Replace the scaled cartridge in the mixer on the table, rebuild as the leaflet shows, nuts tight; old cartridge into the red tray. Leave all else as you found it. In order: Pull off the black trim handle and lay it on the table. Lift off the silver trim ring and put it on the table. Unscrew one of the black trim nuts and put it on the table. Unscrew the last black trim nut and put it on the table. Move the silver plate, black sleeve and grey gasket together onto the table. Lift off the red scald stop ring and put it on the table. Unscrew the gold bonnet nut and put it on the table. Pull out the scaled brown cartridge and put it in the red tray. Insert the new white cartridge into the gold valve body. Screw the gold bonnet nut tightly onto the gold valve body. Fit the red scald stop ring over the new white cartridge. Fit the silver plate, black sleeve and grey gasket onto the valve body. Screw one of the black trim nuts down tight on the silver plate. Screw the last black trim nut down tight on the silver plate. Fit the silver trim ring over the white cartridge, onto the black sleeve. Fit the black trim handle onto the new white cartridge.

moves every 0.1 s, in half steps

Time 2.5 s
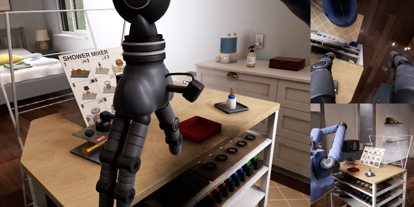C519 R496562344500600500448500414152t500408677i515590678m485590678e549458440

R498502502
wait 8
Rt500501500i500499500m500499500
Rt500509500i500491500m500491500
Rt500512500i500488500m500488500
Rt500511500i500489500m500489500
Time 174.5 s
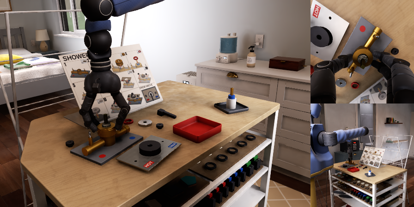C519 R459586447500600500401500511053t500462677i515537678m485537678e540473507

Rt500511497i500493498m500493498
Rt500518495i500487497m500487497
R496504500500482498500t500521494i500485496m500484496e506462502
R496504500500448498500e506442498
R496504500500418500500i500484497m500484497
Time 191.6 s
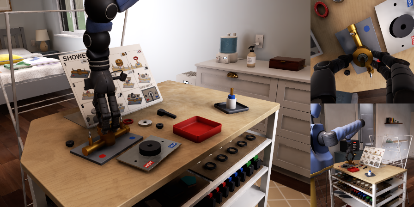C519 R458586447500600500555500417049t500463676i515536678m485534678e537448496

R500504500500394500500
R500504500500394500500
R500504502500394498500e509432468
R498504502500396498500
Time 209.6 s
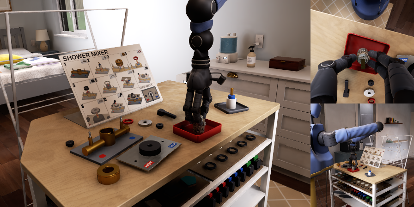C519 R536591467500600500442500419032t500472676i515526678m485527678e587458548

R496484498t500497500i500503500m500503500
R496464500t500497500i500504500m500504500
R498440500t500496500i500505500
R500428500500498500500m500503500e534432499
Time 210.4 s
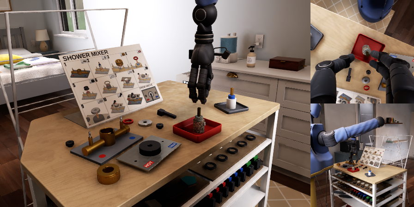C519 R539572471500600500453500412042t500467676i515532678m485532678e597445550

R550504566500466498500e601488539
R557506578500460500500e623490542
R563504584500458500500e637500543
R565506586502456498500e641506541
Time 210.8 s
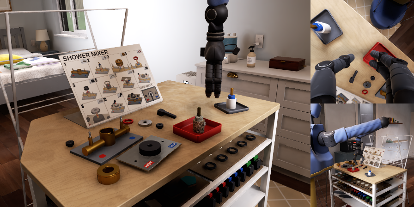C519 R553572489500600499483499401043t500467677i515532678m485532678e618447558

R563506588502456498500e645506535
R563508586502456498500e649512529
R565506588502458498500e655520523
R565506588502458498500e656520515
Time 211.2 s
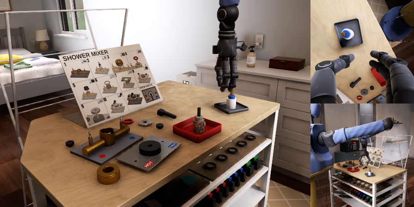C519 R568573508500600499515500401043t500466677i515532678m485532678e644451564

R561506582502458498500e650526509
R554506574502462500500e644530503
R540506557502472498500e618524500
R525504539502482498500e584516495
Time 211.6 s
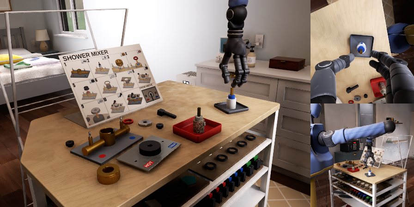C519 R579574522499600499539500408043t500466677i515532678m485532678e666456565

R509504518
hold
hold
hold
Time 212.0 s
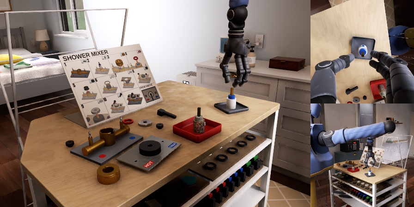C519 R580574523500600500541500409043t500466677i515532678m485532678e668456565

R498502500500498500500
hold
R496508500
R496522500500502498500
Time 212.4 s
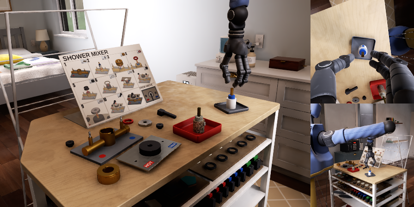C519 R580575523500600500541500409043t500466677i515532678m485532678e668456565

R496536500500504498500
R494546500500506500500
R494552502
R496554502500504500500e530522501
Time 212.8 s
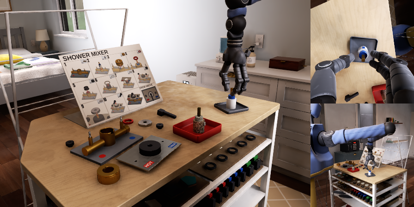C519 R579583523500600500539500408043t500466677i515532678m485532678e665460566

R498550500500504500500e532522501
R496538498e538526501
R498524500500502500500e548524502
R498512502
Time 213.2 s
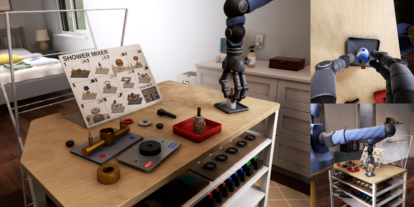C519 R579591523501600500537500407043t500466677i515532678m485532678e663464567

hold
hold
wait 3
R498502502
hold
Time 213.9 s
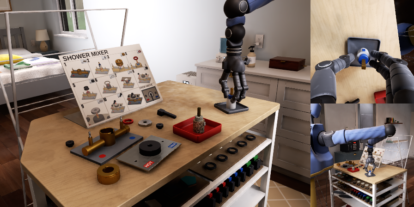C519 R579591523500600500537500407043t500466677i515532678m485532678e663464567

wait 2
Rt500505500i500495500m500496500
R498502500
Rt500505500i500495500m500496500
Rt500505500i500495500m500496500
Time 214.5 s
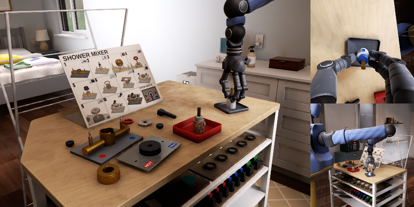C519 R579591523500600500537500407035t500471676i515528678m485529678e663464567

Rt500505500i500495500m500496500
Rt500501500i500499500m500500501
Rt500507498i500494498m500495499
Rt500514495i500489496m500489497
Rt500520492i500484494m500485494
Ri500485495m500486495
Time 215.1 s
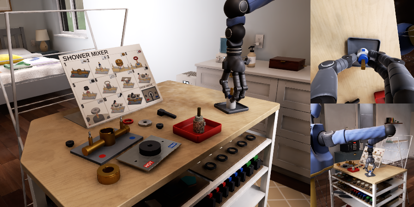C519 R579591523500600500537500407030t500474676i515525678m485526678e663464567

Rt500520493i500484495m500485495
Rt500519493
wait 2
R498484500
R496466500500502500500
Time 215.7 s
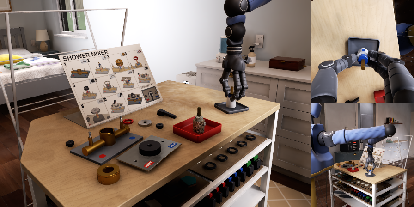C519 R579589523500600500536500407029t500474676i515525678m485526677e663464567

R486458494500506500500
R476460485500510500500
R457470475500514500500e494474496
R439484466500514500500
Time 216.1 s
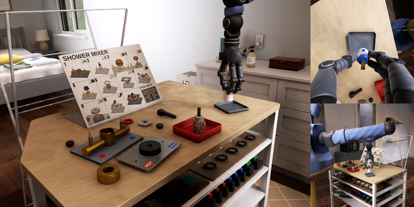C519 R573581519499600500529500404029t500474676i515525678m485526677e660460566

R422490453500516498500
R412490447500518498500e420474491
R406486445500520500500e420468487
R406488441500520500500e419468483
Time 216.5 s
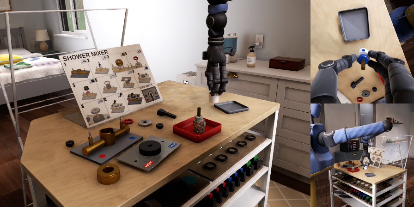C519 R555578508500600500515500401029t500474676i515525678m485526677e636454564

R406488441498520502500e425472479
R406488443498520502500
R406486443500520500500
R404488441500520500500
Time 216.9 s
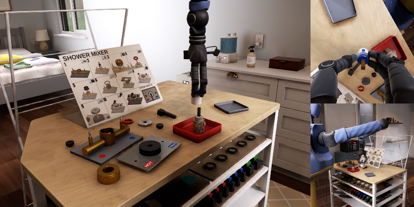C519 R535575496501600500501500400029t500474676i515525678m485526677e613451558

R404488441500520500500e425480467
R404488443500520502500e429476464
R404486443500520502500e433474462
R406488441500520502500e433482460
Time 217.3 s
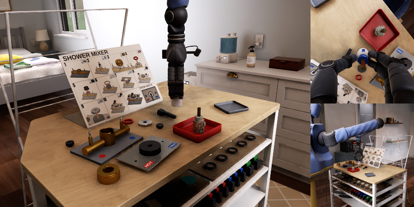C519 R516572483500600500486500401029t500474676i515525678m485526677e591449548

R406490443500520502500e435484458
R404490441500520500500e433484454
R404488441500520500500e438484452
R404488441500520502500e440486450
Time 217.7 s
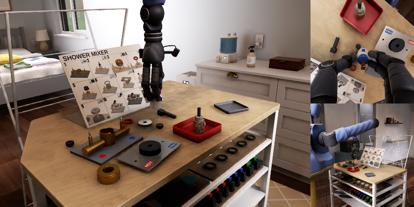C519 R496569471501600500471500404029t500474676i515525678m485526677e573448536

R404488441500520502500e442486448
R404492441500520502500e444486446
R404496441500520502500e442472434
R404500441500520500500e442460424
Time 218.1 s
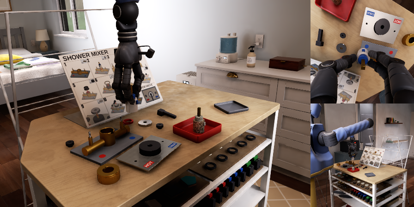C519 R476567459500600500457500410029t500474676i515525678m485526677e557448522

R408506443500518500500e446474428
R418516449500518502500e456494443
R433528460500516502500
R451538472500512502500
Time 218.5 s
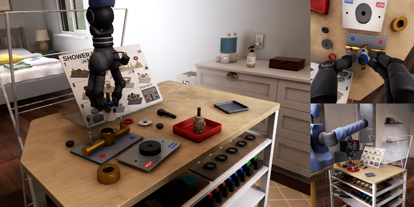C519 R461571449501600500446500416029t500474676i515525678m485526677e544449506

R470542485500510502500
R486538494500508502500
R494524498
R496510500
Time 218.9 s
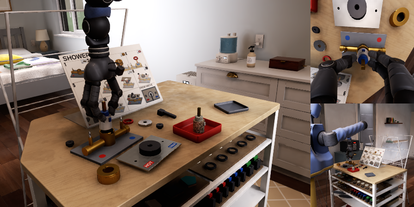C519 R458576447500600500442500418029t500474676i515525678m485526677e540455503

hold
hold
hold
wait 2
R496506498
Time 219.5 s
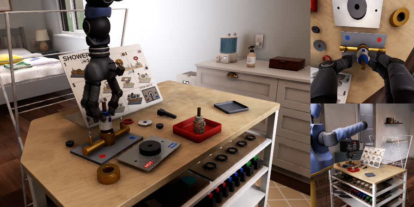C519 R458577447500600500442500418029t500474676i515525678m485526677e540455504

hold
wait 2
R496506500
R498510500
R500512498500502500500
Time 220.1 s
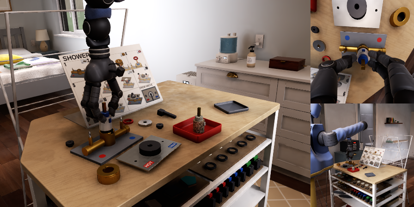C519 R459577447500600500442500418029t500474676i515525678m485526677e540456504

R498514498
R496514500
R496516500
R496514500
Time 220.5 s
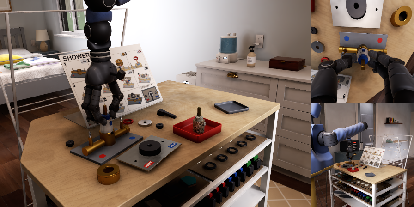C519 R459580447499600500442500419029t500474676i515525678m485526677e540457504

R496514500
R496514500
R496514500
R496514500
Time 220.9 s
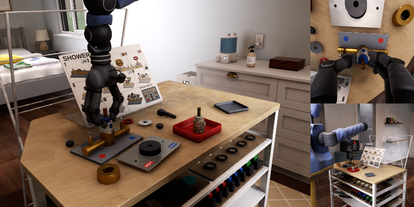C519 R459582447499600500442500419029t500474676i515525678m485526677e540459504

R496514500
R496516500
R496516500
R498516498
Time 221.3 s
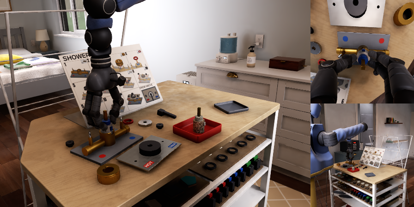C519 R459584447499600500442500419029t500474676i515525678m485526677e539461504

R496516500e508480506
R496514500e508480506
R496514500
hold
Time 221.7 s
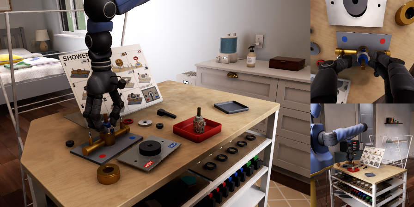C519 R459587447499600500442500419029t500474676i515525677m485526677e539461504

R496504500i500486496
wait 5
Rt500517494i500487497m500486496
Rt500508498i500494499m500494499
Rt500499500i500501500m500501500
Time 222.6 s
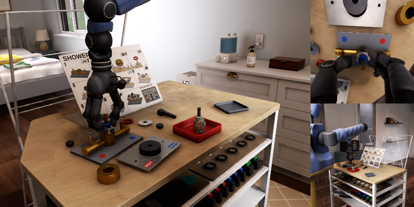C519 R459587447499600500442499419030t500474676i515525678m485526678e539461504

R496502500t500498500i500502500m500502500
R496486500t500497500i500503500m500503500
R496464498t500497500i500504500m500504500
R498436498t500490500i500509500m500509500
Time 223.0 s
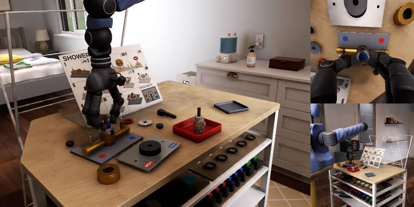C519 R459583447499600500442499419036t500470677i515528678m485529678e540459504

R498422498500492498500t500488500i500512500m500511500
R496430490500458498500e518420495
R499458478500424498500e513418482
R501484460502406498500t500498500e505430472
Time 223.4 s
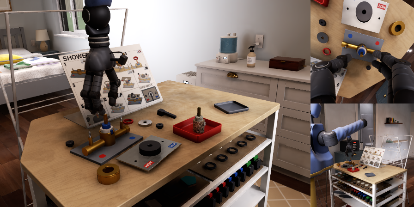C519 R459568445499600500467499405058t500459677i515539678m485540678e541447502

R504498446502402498500e499442466
R506506436500400498500e497444462
R506508434500398500500e497442458
R506516436500398500500e497446456
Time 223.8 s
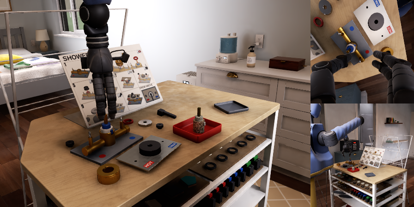C519 R461568433500600500539500408059t500459677i515540678m485540678e538439492

R506526438500396500500e494454452
R504534444500396498500e492458450
R504540446500396498500e492462448
R504546448500396500500e492466446
